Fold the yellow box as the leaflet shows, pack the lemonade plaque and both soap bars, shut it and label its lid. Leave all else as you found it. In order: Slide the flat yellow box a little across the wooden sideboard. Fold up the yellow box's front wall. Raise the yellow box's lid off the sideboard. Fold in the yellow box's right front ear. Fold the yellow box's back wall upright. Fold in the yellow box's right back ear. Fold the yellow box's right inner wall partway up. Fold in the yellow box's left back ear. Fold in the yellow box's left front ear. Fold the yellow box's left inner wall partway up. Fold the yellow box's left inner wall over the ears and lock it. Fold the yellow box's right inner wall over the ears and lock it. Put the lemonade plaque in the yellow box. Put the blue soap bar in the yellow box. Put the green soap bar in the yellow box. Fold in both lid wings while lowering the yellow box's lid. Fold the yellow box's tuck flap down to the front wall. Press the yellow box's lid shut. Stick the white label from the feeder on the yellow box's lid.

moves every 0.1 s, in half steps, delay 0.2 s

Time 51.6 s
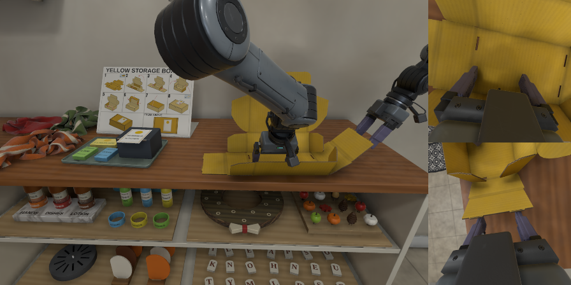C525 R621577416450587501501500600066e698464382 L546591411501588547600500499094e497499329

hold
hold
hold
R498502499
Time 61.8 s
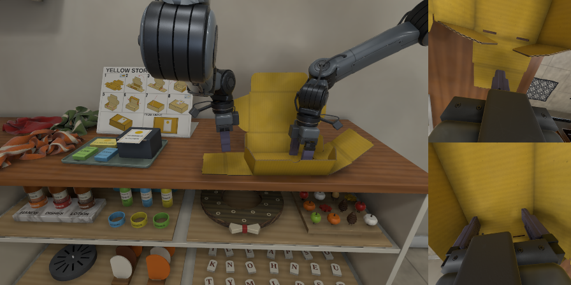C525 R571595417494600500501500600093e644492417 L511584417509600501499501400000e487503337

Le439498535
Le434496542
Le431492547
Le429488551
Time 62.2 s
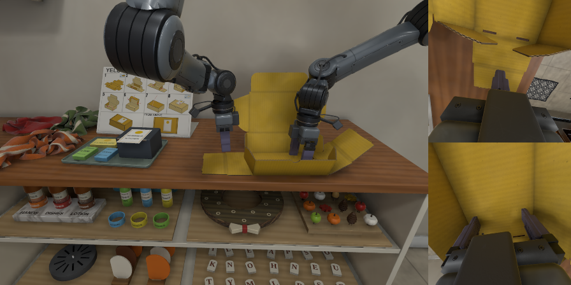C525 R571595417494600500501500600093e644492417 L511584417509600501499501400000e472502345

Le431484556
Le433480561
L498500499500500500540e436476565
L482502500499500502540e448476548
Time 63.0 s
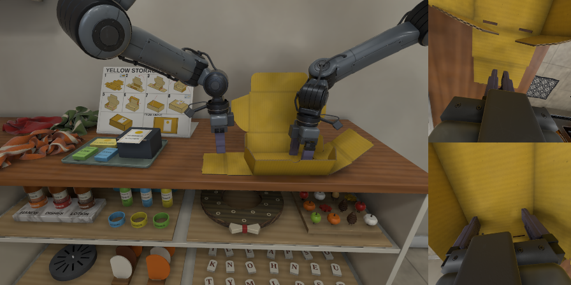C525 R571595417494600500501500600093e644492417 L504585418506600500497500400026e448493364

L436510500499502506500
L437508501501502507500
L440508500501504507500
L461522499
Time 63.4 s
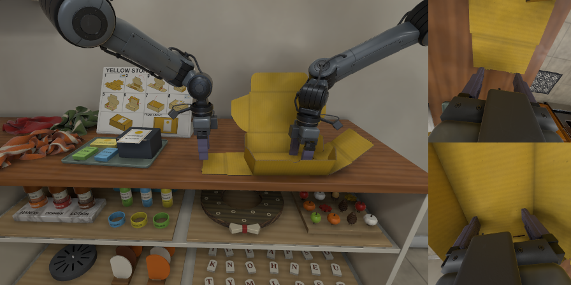C525 R571595417494600500501500600093e644492417 L490588418502600500496500400066e441488364

L487542498
L507544499
L509526500
L508510502
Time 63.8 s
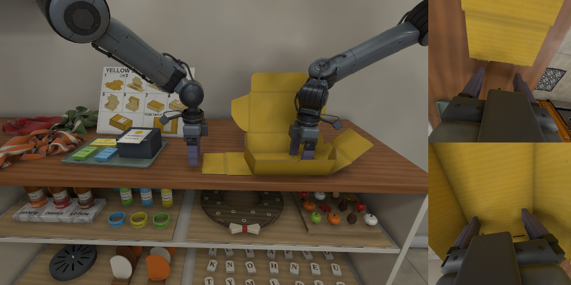C525 R571595417494600500501500600093e644492417 L486595418500600500494500400066e442489364

L512504499
L512500499
L507500499500500500500
L507498499503500499500
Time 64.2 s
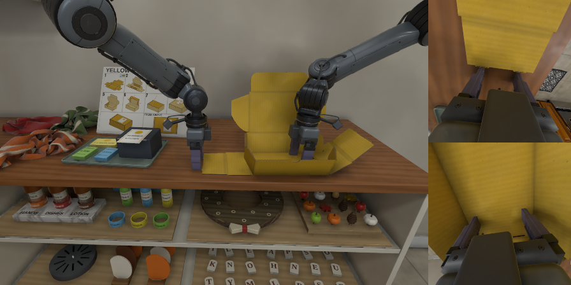C525 R571595417494600500501500600093e644492417 L488596418499600500495500400066e443490365

L507496499510500498500
L507494499514502498500
L507494499514502498500
L506494496511494496500
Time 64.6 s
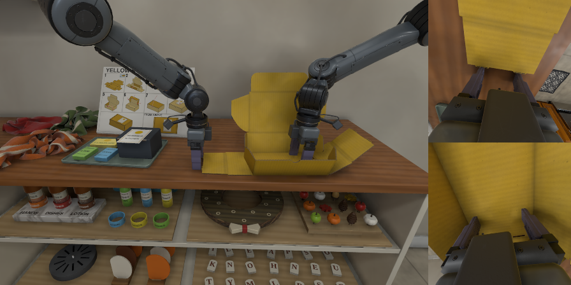C525 R571595417494600500501500600093e644492417 L488595418499600506495506400066e441488363

L506494496504484497500
L506490496501486494500
L507480499501494489500
L515466501498498481500
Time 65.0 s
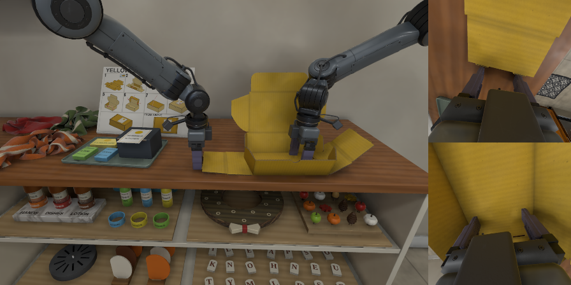C525 R571595417494600500501500600093e644492417 L488594417499599510503510401066e440486360

L521456501495502478500e479478508
L530454501493506472500
L537462502491508467500
L540468504492506465500
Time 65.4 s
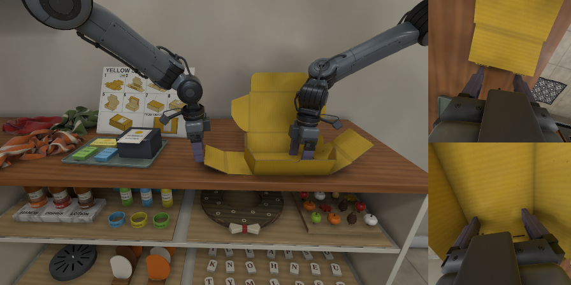C525 R571595417494600500501500600093e644492417 L491586417514599507502506400066e435481362

L542472505494504466500
L545470504495502469500
L551464504494500475500
L559464506497500488500
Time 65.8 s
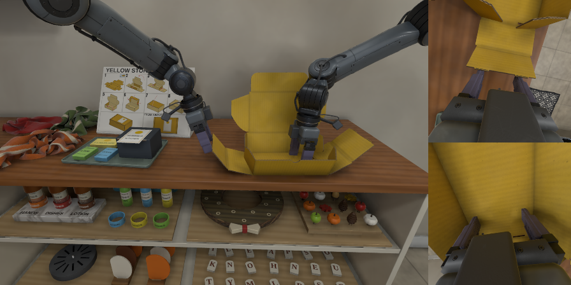C525 R571595417494600500501500600093e644492417 L498580418535594501499502400066e434480363

L563466503499500502500
L565472498500500513500
L567478499499500521500
L564486500499500526500
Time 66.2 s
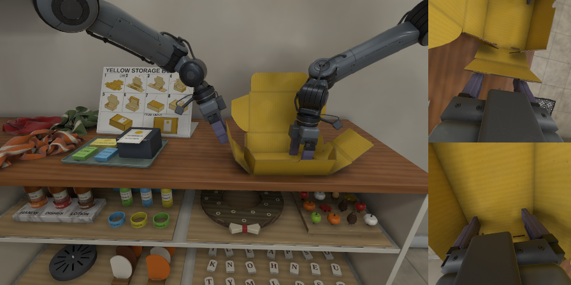C525 R571595417494600500501500600093e644492417 L513572418538592499499500400066e438485366

L557490501501500527500
L524498500500500513500
L478508500499500493500
L439520498499500479500
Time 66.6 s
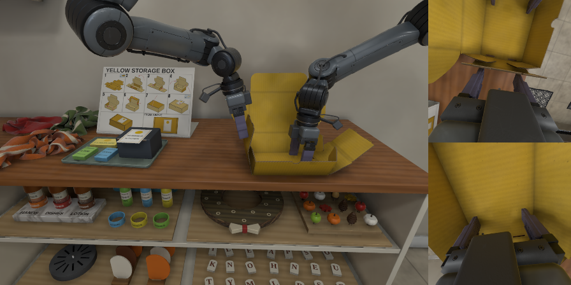C525 R571595417494600500501500600093e643492417 L525569419524597500499500400066e449495373

L425528500499500473500
L420530500502500472500
L419526499502500477500e461454470
L423518494500500482500
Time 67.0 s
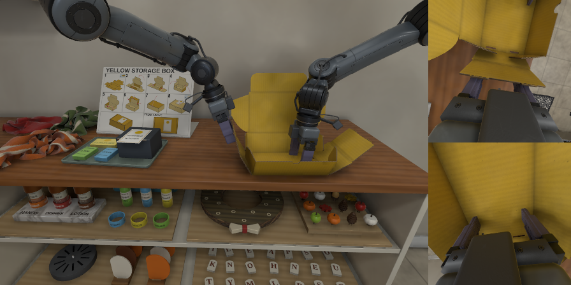C525 R571595417494600500501500600093e644492417 L510575419540591499498499400066e437484366

L432508494500500487500
L453502496
L479500497501498498500
hold
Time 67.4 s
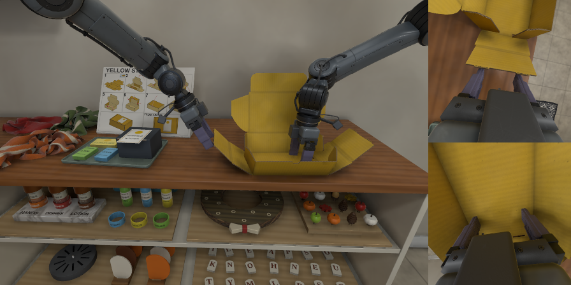C525 R571595417494600500501500600093e644492417 L496577418549587499498500400066e431477364

hold
L497502501500500500492
L495508506496494498500
R501516498 L490516513492486498500
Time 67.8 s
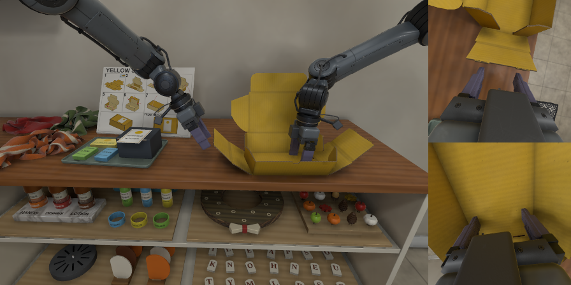C525 R571595417494600500501500600093e644492417 L496577418550587500499500400066e431476363

R501488498 L488516516485474495500
R500452500 L490514513477460492500
R499418502e524478516 L493510510470446488500
R504404502e524474520 L495508506464434487500
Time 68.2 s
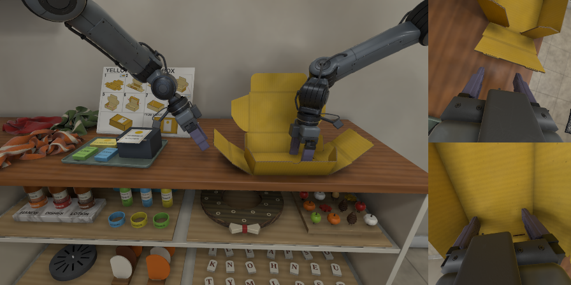C525 R570591416493600500501501600094e646491418 L493580421553585500519488402066e434480364

R515406501500500504500e534470516 L496506503460426486500
R534418503501500507500 L500502500460424486500
R564452504500500513500 L504502497459424485500
R584484505499500517500 L503502499461426484500
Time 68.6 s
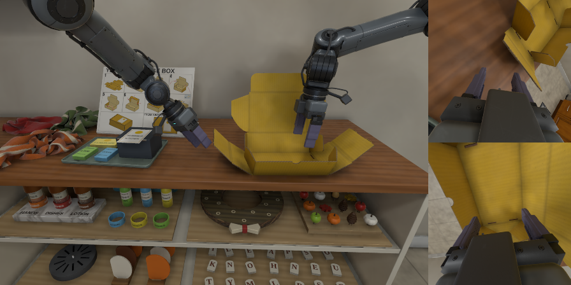C525 R574571417490599500502500600094e654484421 L493581422560580507562459433058e438483358

R587498504500500518500 L503502499465432485500
R569500504500500518500 L500502500468440487500
R539502503 L497500501476456491500
R513500502 L499500502485472495500
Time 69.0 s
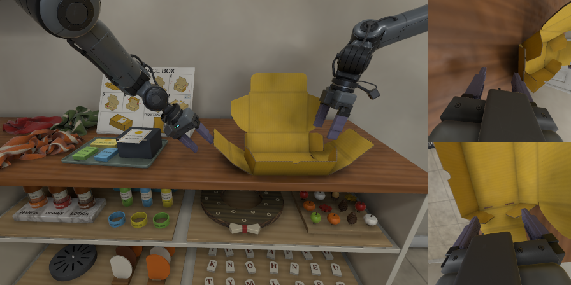C525 R591569417477597500502500600094e678475409 L493581421562576517578440485058e444486349

L496500503
hold
L501502498500500500500
hold
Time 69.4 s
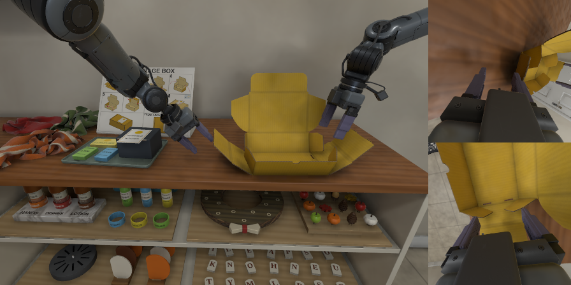C525 R592569418476597500501500600094e680474408 L493581422562576520578437499058e445487347

L500500500
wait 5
L502502501
hold
hold
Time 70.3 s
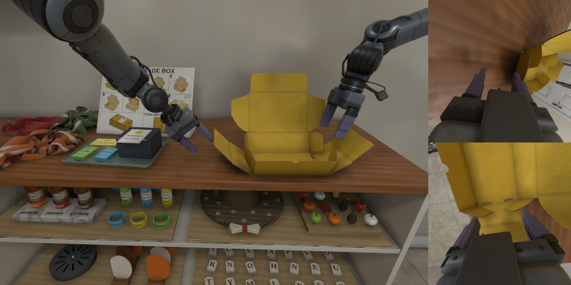C525 R592569418476597500502500600094e680474408 L493581421562576520578437499058e445487347

hold
R497522496502500501500
R494540493
R495540491
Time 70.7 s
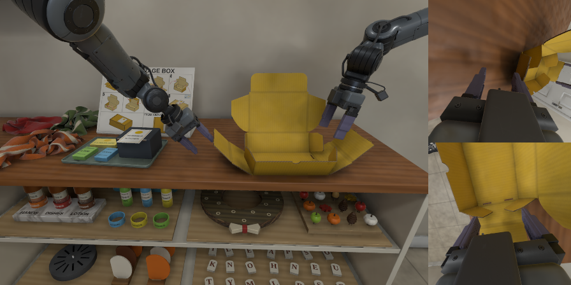C525 R592571418476597501502500600094e680475407 L493582422562576520578437499058e446487347

R499530497 L504496500501500498500
R502518501 L528480498501500489500
R500514500 L546466496500498482500
R496512498 L533474496500498487500
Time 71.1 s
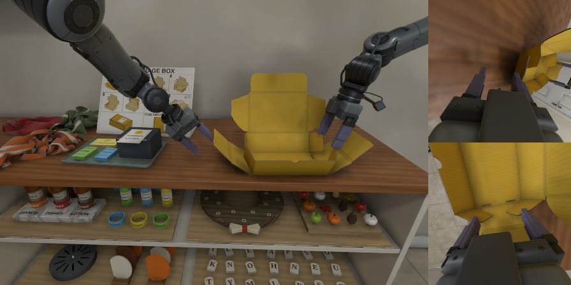C525 R592576417475597501502499600093e679477406 L496580421564574520576435499058e446487346

hold
hold
hold
hold
hold
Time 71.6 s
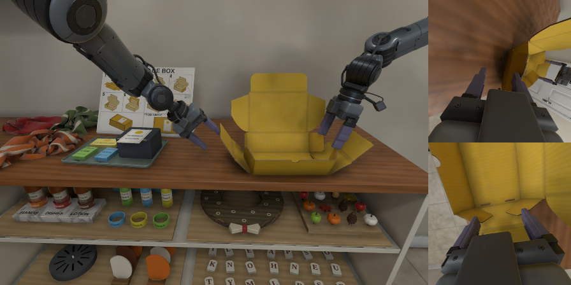C525 R592576417476597502502499600093e679477406 L500577421568570520572430500058e447487345

L496498500
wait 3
R487512498498498499460 L531486499499500497500
R479514499498498499460 L564476500499500493500
R473516496497500501460 L578480499500500496500
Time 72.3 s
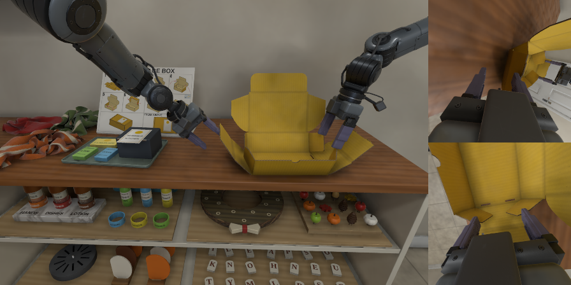C525 R592576417476597502502499600093e678478406 L501576421568570520572430500058e447488345

R474520494 L578488499499500502500e539524488
R480524495498500499460 L580498498
R495524497498500499460 L582508499501500503500
R500522496498500499464 L575514500504498511500
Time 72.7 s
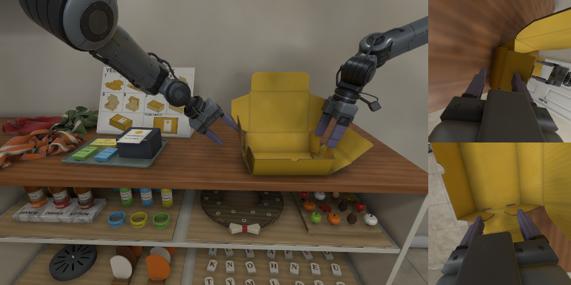C525 R588577417475597501501499600068e675479407 L516573421570569520570429500058e453491343

R503518499 L567516499507494519500
R501514498 L545514499508494526500
R501514498498500499500 L523512498507496532500
R501516498e495502506 L509508500507496537500
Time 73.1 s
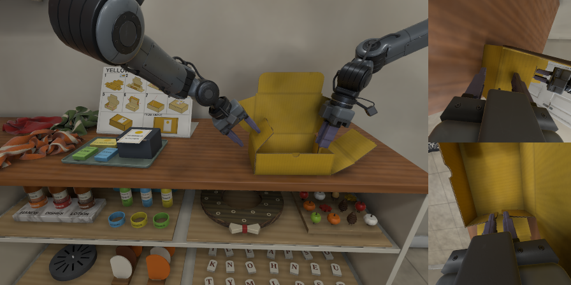C525 R587580416475597501501500600017e674481407 L533575421562575524577436500058e465496338

R504516497 L507508499507496537500
L507512499507496537500
R506514496 L505514498507496537500
L504516497507498537500
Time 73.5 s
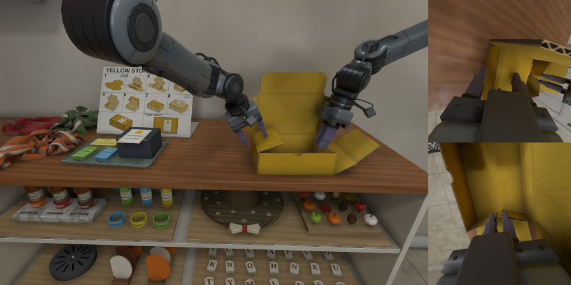C525 R586581417475597500501500600016e673481408 L536577421540586530591458499058e471496333

L501520498507498537500
L497524496509498537500
L494528495512498535500e515526547
L485534495518498533500
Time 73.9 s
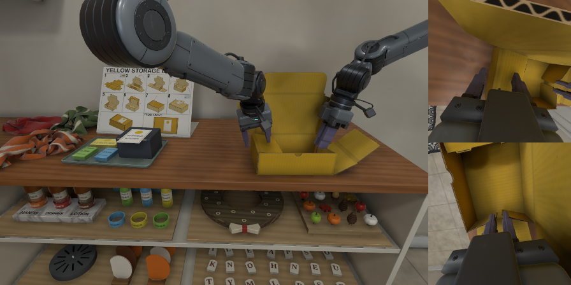C525 R586581417475597500501500600016e673481408 L537580421516592536599483499058e475500337

L474538499523500531500
L463534498524502529500
L459528498520502527500
L472516498511500519500
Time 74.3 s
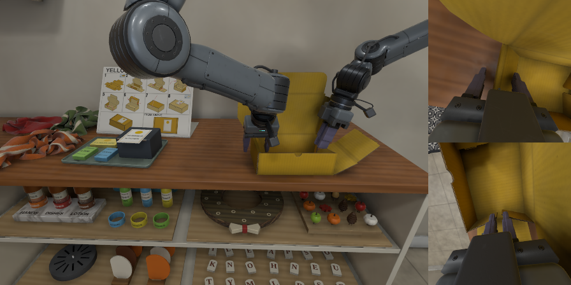C525 R586581417475597500501500600016e673481408 L534586421496587549600505499058e479503342

hold
hold
L497500501500500500460
L497500501500500500460
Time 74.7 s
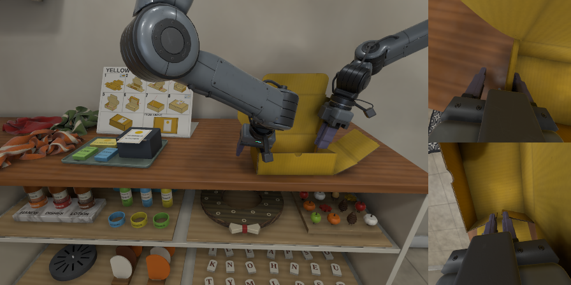C525 R586581417475597500501500600016e673481408 L529589420487582556599516499058e481504342

L497500501500500500460
hold
L496500500501500503460
L489500499501500503469
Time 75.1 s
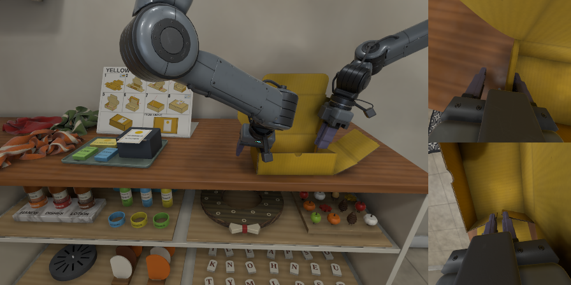C525 R586581417475597500501500600016e673481408 L530589421488582555599515499052e480504342

hold
hold
hold
L487504498500498504500
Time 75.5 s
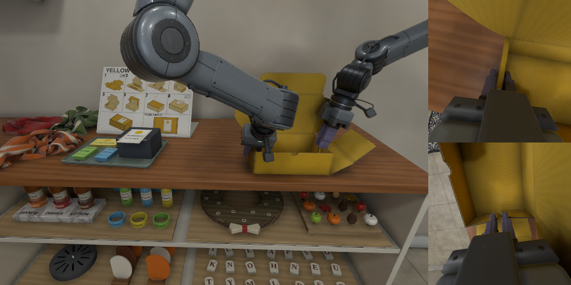C525 R587581416475597500500500600014e673481408 L531589421489582556599514498018e480503342

hold
L485514499
L485524499
L485524499500496509500
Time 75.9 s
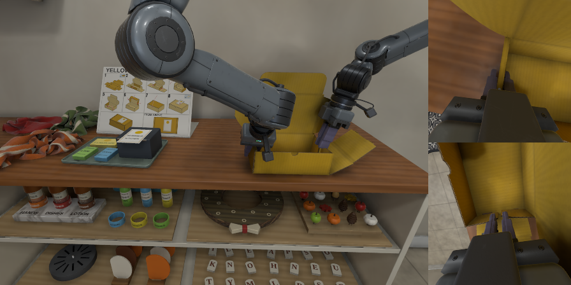C525 R587581416475597500500500600014e673481408 L531589421492583556599511498015e478503342

L487520498500496509500
L489522499500496504500
L489524499499496497500
L492526498500496491500
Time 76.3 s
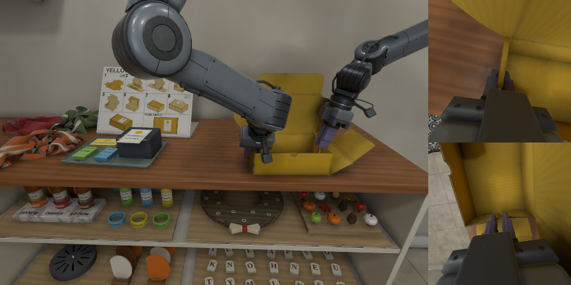C525 R586581416475597500500500600014e673481408 L531590421494583556600508498015e477502342

L491528500500496491500
L489528499
L487526498499498502500
hold
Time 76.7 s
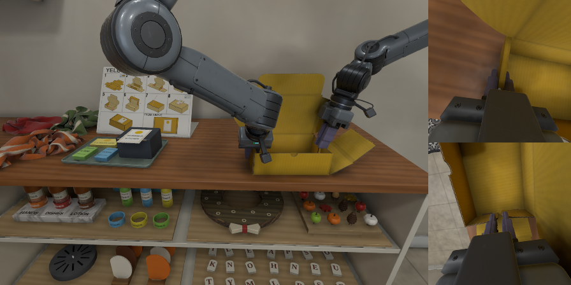C525 R586581416475597500500500600015e673481408 L532591421501583556600499498013e474501341

hold
R505492498501502498540 L492522498
R505468498501502498540 L496520498
R500440500498500499540
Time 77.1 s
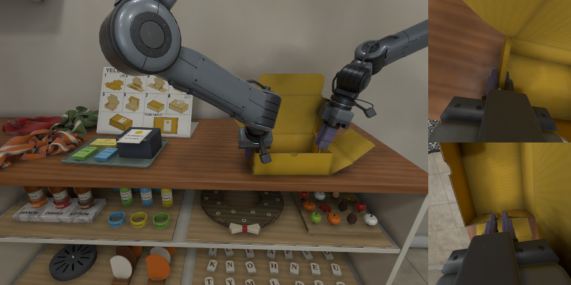C525 R587581416475597500501500600015e674481408 L532591421501583556600500498013e474501342

R497420507499500497540
R493412534500500491528e483472550
R487412560500500487500e458470575
R488430576e459470567
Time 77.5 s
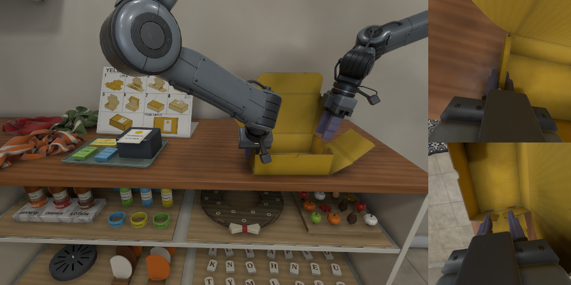C525 R587567417477597500501500600051e674476413 L532591421501583556600500498013e474502342

R495456571500500496500
R504480546
R510496516
R527506471
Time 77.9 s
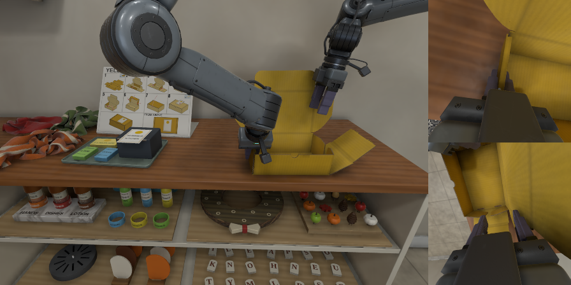C525 R585555431482598500501500600057e669471422 L532591421501583556600500498013e474502342

R541510437500502500500
R545512442498514504500
R545512466498528510500
R555516473495544515500
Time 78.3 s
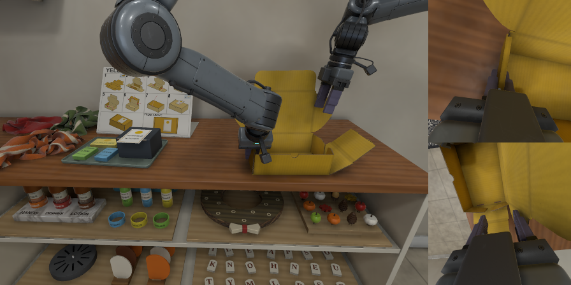C525 R591555425482598500503500600058e678470415 L532591421501583556600500498013e474502342

R569518471493554519500
R579518478492558521500
R583516489490558522500
R583516497489558523500
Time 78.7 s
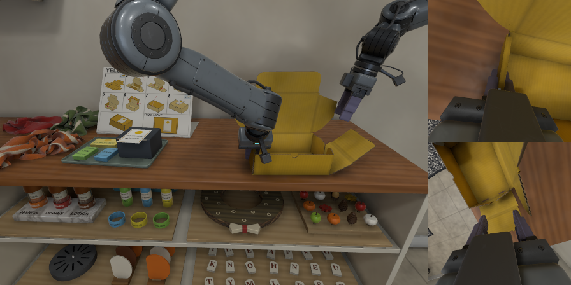C525 R604559419471596504537507593058e695463393 L532591421501583555600500498013e474502342

R582516504487556523500
R582522506484554524500
R574530507483554527500
R556550504481554526500
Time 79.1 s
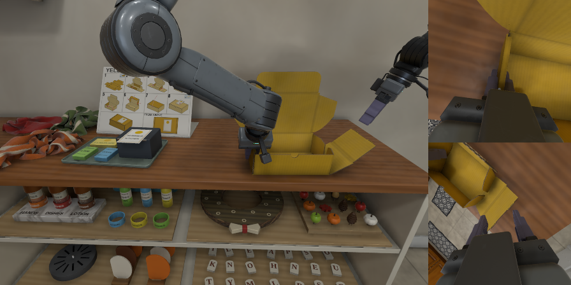C525 R622562418459590511570524567058e703452379 L532591421501583555600500498013e474502342

R533568505478552527500e489530504
R505576504476550528500e481550513
R485570504476548526500e475560510
R468546498478540523500e478550505
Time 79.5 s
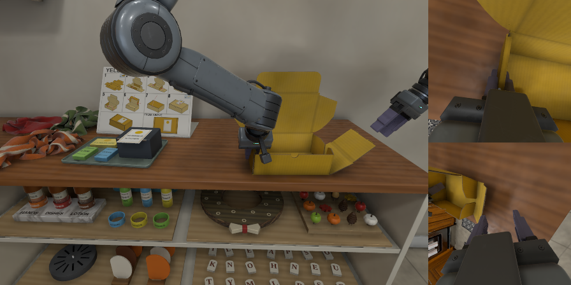C525 R633574419446583517583548530058e701457378 L532591421501583555600500498013e474502342

R463520498483530516500
R475506501491516509500
hold
hold
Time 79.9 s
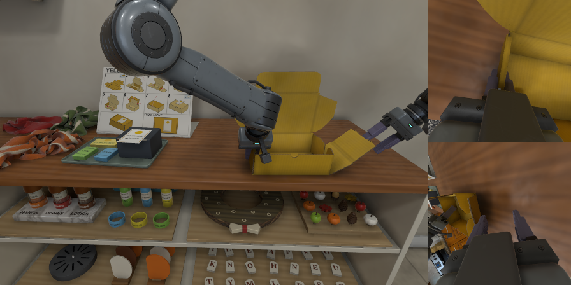C525 R626583420439576521578563500058e698465378 L532591421501583555600500498013e475502342

hold
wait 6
R501498498
hold
hold
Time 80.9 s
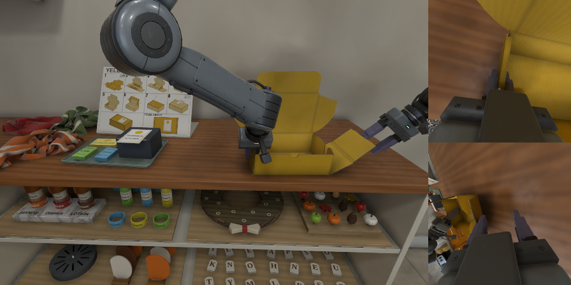C525 R626583420438576521577563499058e698464378 L532591421501583555600500498013e474502342

hold
R521492499508490493492
R537480497515476487500
R540456495520464481500
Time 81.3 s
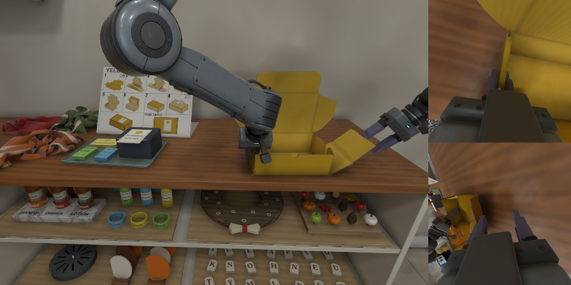C525 R627582420439577521579562503058e698463378 L532591421501583555600500498013e475502342

R524434491523456475500
R504424491524452474500
R479426492523448475500
R450444494522448477500
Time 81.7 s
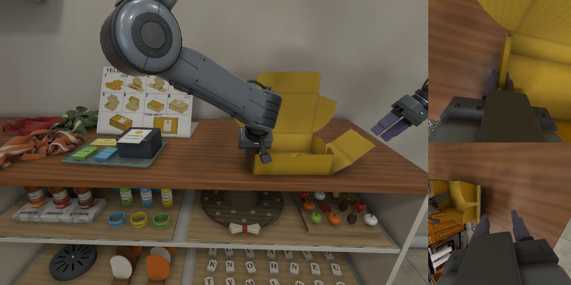C525 R632569418447583516582544538050e703451376 L532591421501583555600500498013e474501342

R427466494520446476500
R415484493517446477500
R413494496517446479500e470554559
R413502496517444479500
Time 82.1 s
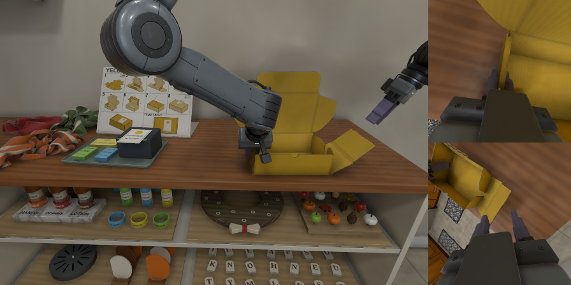C525 R621560417456589511567524570050e703450378 L532591421501583555600500498013e474502342

R418512496514444480500
R425530495511444481500
R435546498510444483500
R448546497507454486500
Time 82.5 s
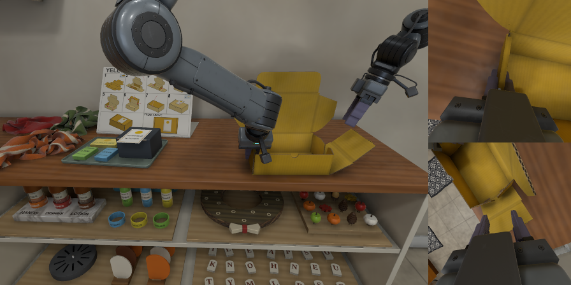C525 R600563417469595505529505596050e691468396 L532591421501583555600500498013e475501342

R464538496503466488500
R483522499503482495500
R496508498501494498500
R503500499
